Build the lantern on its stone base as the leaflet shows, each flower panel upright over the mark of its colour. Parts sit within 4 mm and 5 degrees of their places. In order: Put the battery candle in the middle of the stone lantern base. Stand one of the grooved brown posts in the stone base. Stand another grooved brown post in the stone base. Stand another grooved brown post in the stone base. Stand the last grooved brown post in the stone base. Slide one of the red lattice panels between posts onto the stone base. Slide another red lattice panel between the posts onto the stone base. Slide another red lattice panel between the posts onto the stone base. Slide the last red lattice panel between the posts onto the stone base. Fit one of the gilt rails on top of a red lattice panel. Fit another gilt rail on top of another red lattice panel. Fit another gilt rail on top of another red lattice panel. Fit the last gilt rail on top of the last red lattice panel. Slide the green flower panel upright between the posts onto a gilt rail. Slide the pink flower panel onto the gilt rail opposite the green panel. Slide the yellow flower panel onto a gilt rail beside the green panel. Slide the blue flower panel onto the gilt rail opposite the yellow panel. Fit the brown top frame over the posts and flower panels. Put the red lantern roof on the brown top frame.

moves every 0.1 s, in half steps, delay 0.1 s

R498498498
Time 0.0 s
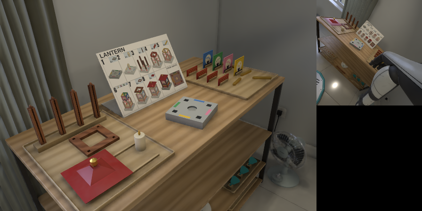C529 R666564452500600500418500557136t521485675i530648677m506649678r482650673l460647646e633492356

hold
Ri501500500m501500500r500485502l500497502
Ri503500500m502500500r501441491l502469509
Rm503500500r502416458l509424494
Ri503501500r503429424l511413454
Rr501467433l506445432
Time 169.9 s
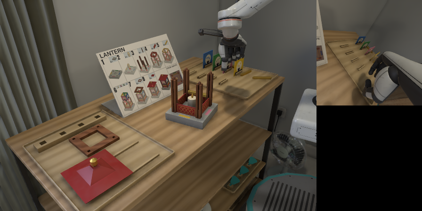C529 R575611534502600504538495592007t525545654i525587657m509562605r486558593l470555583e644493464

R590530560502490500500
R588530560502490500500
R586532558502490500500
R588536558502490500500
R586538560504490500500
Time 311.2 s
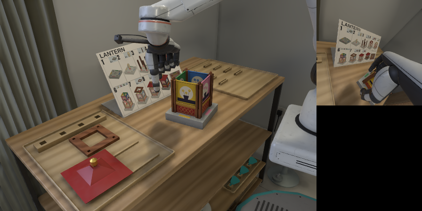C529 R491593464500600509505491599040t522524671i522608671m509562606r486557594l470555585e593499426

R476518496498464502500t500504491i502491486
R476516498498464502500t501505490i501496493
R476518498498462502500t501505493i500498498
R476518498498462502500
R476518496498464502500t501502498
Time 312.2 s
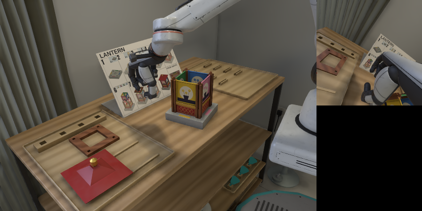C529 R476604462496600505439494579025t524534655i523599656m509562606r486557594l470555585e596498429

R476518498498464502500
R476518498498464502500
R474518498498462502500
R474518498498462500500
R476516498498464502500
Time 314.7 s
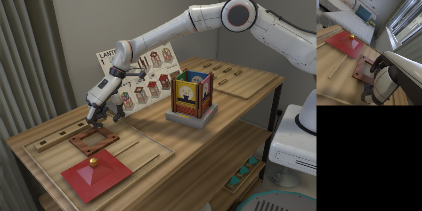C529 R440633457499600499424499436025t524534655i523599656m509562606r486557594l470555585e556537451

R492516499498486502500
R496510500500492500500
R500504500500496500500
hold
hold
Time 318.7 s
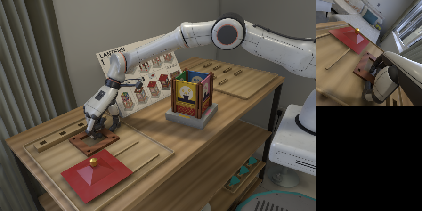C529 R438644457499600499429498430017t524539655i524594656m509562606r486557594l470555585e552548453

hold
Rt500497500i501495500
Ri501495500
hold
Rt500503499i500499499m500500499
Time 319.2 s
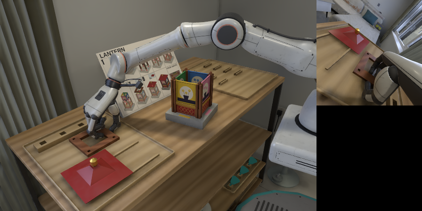C529 R438644457499600499429498430016t524537655i525588656m509562606r486557594l470555585e552548453

Rt500508498i500496498m500500496r500501497l500501497
Rt501512497i501493496m500499495r500500496l501501496
R502494502t501511497i501491496m500500495r500500496
R502484500t502511497i502490496m500500495r500500496l501501496
R504470500t501511497m500500495r500500496
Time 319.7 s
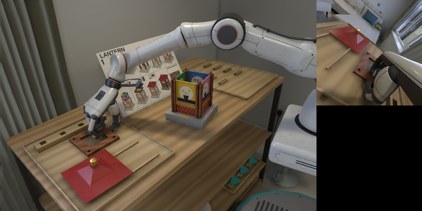C529 R438643457499600499429498430011t524542654i525588656m509562599r486557589l470557580e552547453

R506454501m500500496r500501496l501501497
R508440503m500500496r500501496l500501497
R517424508m500500496r500501496l500501497
R529414511500498500500i502489495m500500496r500501496l500501497
R544410518500496500500m500501497r500501496l500501497
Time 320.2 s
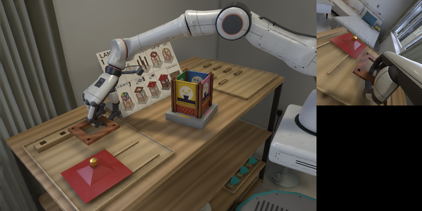C529 R440628458498600499429498430011t524542654i525588656m509562593r486558583l470558575e555540452

R556414523498496498500
R567422530498494498500m500502498r499502498l500501498
R575430533498494498500
R584438536500494498500
R588446538500494498500
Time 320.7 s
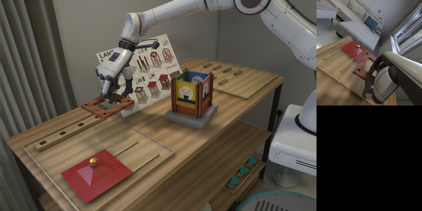C529 R459606466497600499432497426012t524542654i526588656m509564589r485560580l469560572e571519453

R588456538498492498500
R592460542498492498500
R594464542500494496500
R596468541500492496500
R596474539498492496500
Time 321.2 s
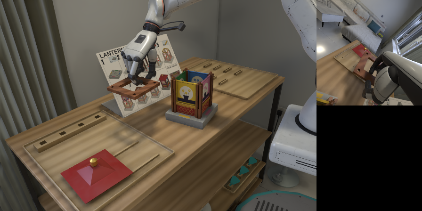C529 R484596476496600499437497422012t524542654i526588656m509564589r485560580l469560572e588506453

R598480543498492498500
R596482543500492498500
R596486541500492496500
R598490541498494496500
R598492541498494496500
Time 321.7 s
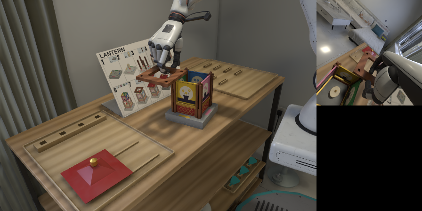C529 R510592487495600498442496418012t524542654i526588656m509564589r485560580l469560572e601500452

R596496541500492496500
R590500538500492496500
R577504533498494496500
R563508528498496496500
R546512520500496496500
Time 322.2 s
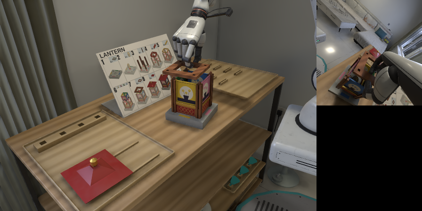C529 R532592496495600497447495415012t524542654i526588656m509564589r485560580l469560572e609497452

R531512511
R514506505
hold
hold
hold
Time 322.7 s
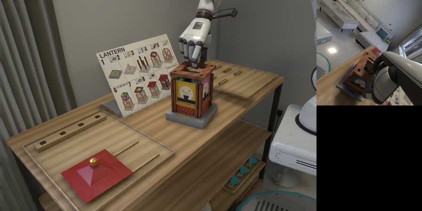C529 R535594498497600498448496415012t524542654i526588656m509564589r485560580l469560572e610497453

hold
hold
hold
R502500500
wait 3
R502498498
R502502498500502502500
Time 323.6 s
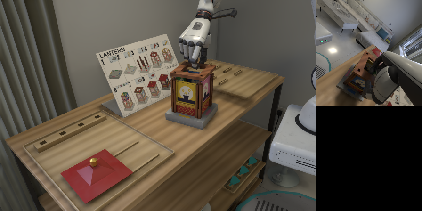C529 R535595498497600498448497415012t524542654i526588656m509564589r485560580l469560572e609498453

R500504498
R500504496500504500500
R500504496500504500500
R502506498
R502506498500502502500
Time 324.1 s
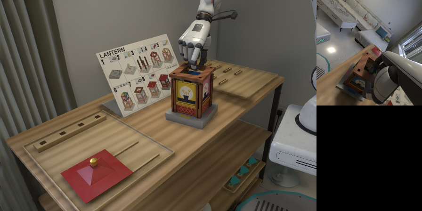C529 R535596498497600498446497416012t524542654i526588656m509564589r485560580l469560572e610497453

R502508498
R502508500t502511496i501490496r500501499
R502508500
R502508498
R502508498
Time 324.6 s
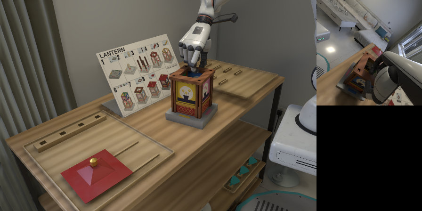C529 R535599498496600498445496417012t524542654i525588656m509564589r486561579l469560572e610498453

hold
R502502500
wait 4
R502498500
hold
hold
hold
Rt501506498i501493497
Rt500501500i500499500
Rt500499500i500501500
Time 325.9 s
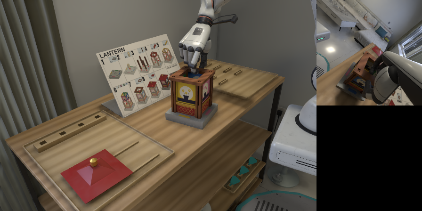C529 R535600498496600498445496417013t524541655i525588657m509564589r486561579l469560572e609498453

Rt500499500i500502500
Rt500498500i500502500
Rt500497500i500502500
Rt500492500i499509500m500499505r500498503l501498503
Rt500493501m500499508r501499505l500498505
Rt500496500m500499508r501496507l500497508
Rm500500509r500498508l500499505
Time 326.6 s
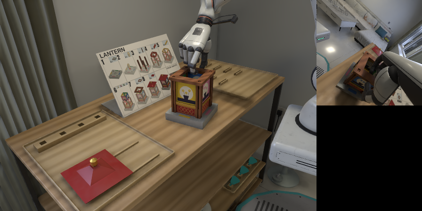C529 R535600498496600498445496417026t524533655i524598657m509563595r486559583l469558576e609498453

Rm500499508r499500506l500500504
Rt500501500r499500506l501500502
R502494498m500500503r500500503l501500502
R502482498r500500503l501500502
R502468500r500500502l500500502
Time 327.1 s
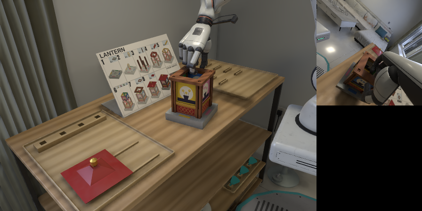C529 R535599497496600498445496417025t524534655i524599657m509562605r486557592l469557581e610498453

R502452500
R502446500l500499501
R500454500l501499501
R500468498
R502484498l501499501
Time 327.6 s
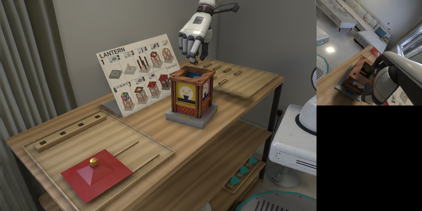C529 R535587498496600499445496417025t524534655i524599657m509562605r486557594l469556584e612496450

hold
R502500500
hold
Rt500499501i500501502m500500501
Rt500494509i500509511m499500511
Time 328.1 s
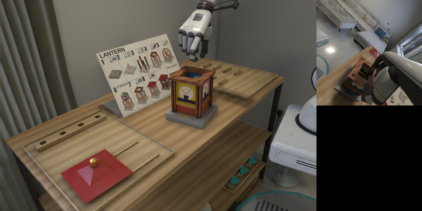C529 R535586497496600498445496417025t524534655i524599657m509562605r486557594l470555585e612496450

Rt500479519i502527520m498508538
Rt499463520i507540518m498544564
Rt500461512i509537508m500574558
Rt499473502i508520500m502568531
Rt499488499i504507499m502538507
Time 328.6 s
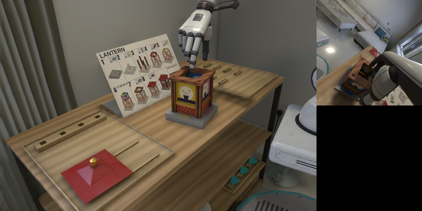C529 R535586497496600498445496417117t523493677i531645678m507617676r486557594l470555585e612496450

Rt498495498m501521500
Rt499497499
hold
hold
hold
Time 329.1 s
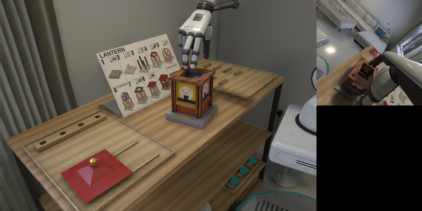C529 R535586497496600498445496417136t521484675i533646678m509649678r486557594l470555585e612496450

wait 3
R495488494t500511502i500495500m500494500
R489480487t500516502i500490500m500489500
R475480470500502500500t500515501i500491500m500488500
R460486454500504500500t500511500m500488500
R444492437500504500500t500510500i500494499m500488500
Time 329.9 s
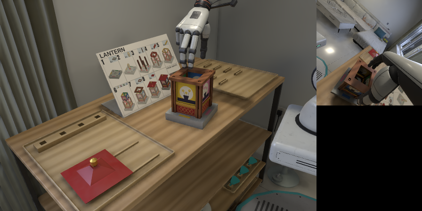C529 R531583493496600498444496417115t522500677i533635679m509637678r486557594l470555585e612496449

R435498428500504500500t500512500i500491499m500488500
R429504422500504500500t500511500i500490500m500488500
R426508418500504502500t500510500i501489500m500488500
R426512418498506502500t500509500i500488500m500488500
R428516420498506504500t500508500i500489500m500488500
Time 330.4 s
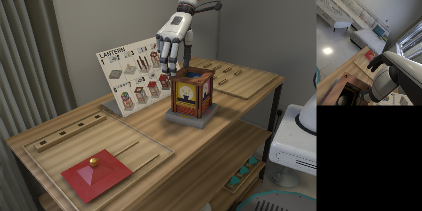C529 R511584473499600499441498419082t522516677i534621678m509618678r486557594l470555585e608495444

R426518418500506504500t500508500i500488500m500488500
R426518418500506504500t500509500i500488500m500488500
R428520420498504504500t500509500i500488500m500490500
R426522420498504504500t500510500i500494500m500495500
R429524422500506504500t500503500i500494500m500497500
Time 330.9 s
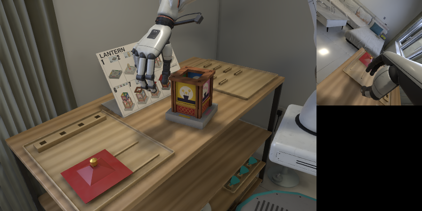C529 R489591450499600499437499423048t522531677i533601678m509599678r486557594l470555585e597498440

R428524418500506504500t500504500i500497500
R428524420498506504500t500503499i500496499m500497499r500500499l500500499
R429526422498506504500t500502500i500499500m500499500r500500499l500501500
R429528422r500500499l501500500
R428530420498504504500r500500501l500500501
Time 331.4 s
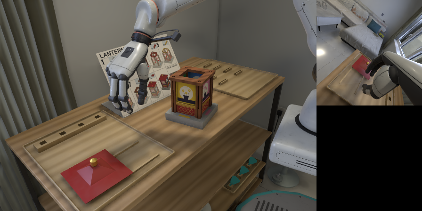C529 R470597430500600499433499426041t522535677i534598678m509597678r486557593l470556584e587503437

R429532424498506504500m500501500
R431534426500506504500
R433538426500506504500
R435540430
R444538441498504504500r500500499
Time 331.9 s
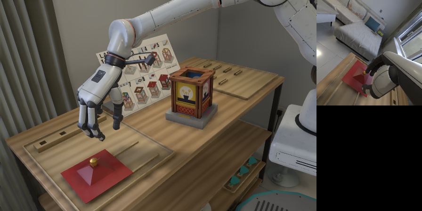C529 R449608408500600499430500429042t522535677i534598678m509598678r486557594l469555585e568517430

R458536454498504504500
R473532470
R484526483
R493512495
hold
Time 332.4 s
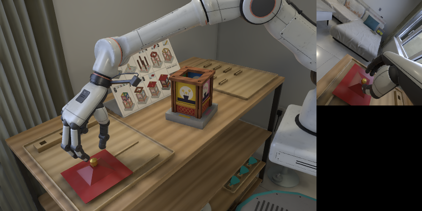C529 R441616400500600499429499430042t522535677i534598678m509598678r486557594l469555585e561524427

hold
R504498500
hold
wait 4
R502496504
hold
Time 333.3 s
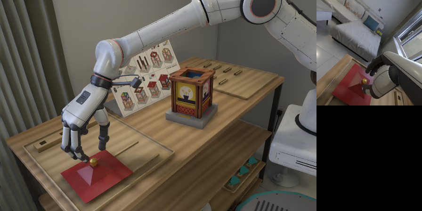C529 R441617400499600499429498430042t522534677i534598678m509598678r486557594l469555585e561523427

hold
hold
R502510500500502502500
R502522502
R504532502
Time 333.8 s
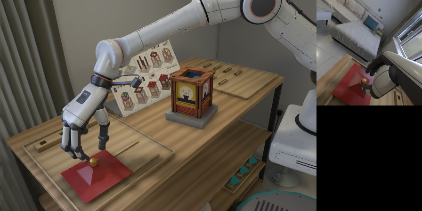C529 R441617401498600499428498431042t522534677i534598678m509598678r486557594l469555585e561523427

R502532502
R502526500
R502518500
hold
hold
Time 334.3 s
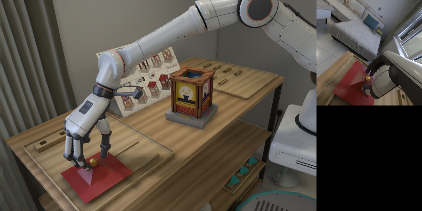C529 R441625401498600499428498431042t522534677i534598678m509598678r486557594l469555585e560526427

hold
hold
hold
Rt500506500i500494500m500495500
hold
Rt500506500i500494500m500495500
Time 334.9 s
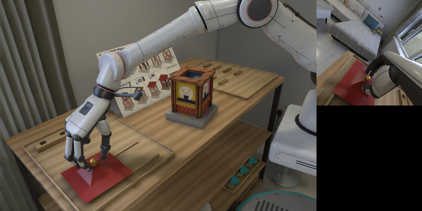C529 R441626401498600499428498431037t522537677i534595678m509596678r486557594l469555585e560526427

Rt500506500i500494500m500495500
Ri500494500m500495500
Rt500505500i500494500m500495500
Rt499505500i500494500m500495500
Rt499505500i500494500m500495500
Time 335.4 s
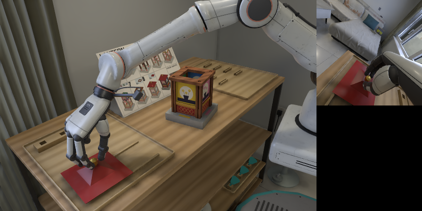C529 R441626401498600499428498431019t522546677i534585679m509588678r486557594l469555585e560526427

Rt500506500i500499500m500495500
R504498502t500503500m501500500
Rt501510497i499494498m500496498r500500499l501500498
Rt502516494i498489496m500492496r500500496l501501496
R502492500t502517494i498488496m499491496
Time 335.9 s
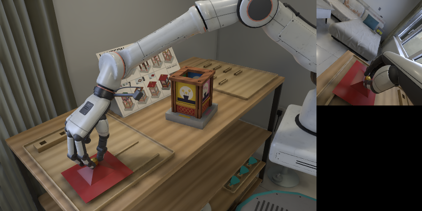C529 R441626401498600499428498431012t521550677i534583678m509586678r486557592l470556583e560526427

R504478502t501517494m499490496r500500496l501501496
R511462509t502519494i498489497r500500496l501501496
R522448520500498500500t502521493i498489497m500489496r500500496
R537440535500496500500t503523492i498488496m500488495r500501496l500501497
R551436550500496500500t503525491r500501496l500501497
